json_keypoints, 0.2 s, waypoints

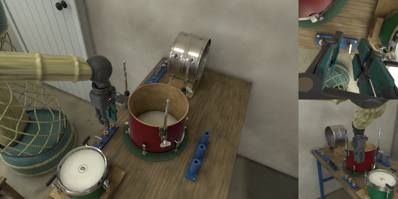R 754 -470 951, 0 -5 -100, -57 -82 4, 28. Base. Camera 904 -972 1556, 2 71 -70, 100 -1 2
{"arm": {"points": [753.8, -464.1, 1070.4, 767.9, -449.7, 949.7, 740.6, -489.3, 951.4]}, "base": [0.0, 0.0, 0.000]}

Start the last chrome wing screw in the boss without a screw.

{"arm": {"points": [720.3, -456.0, 1028.0, 732.4, -441.9, 907.0, 707.8, -483.1, 909.3]}, "base": [-0.2, 0.0, -0.001]}
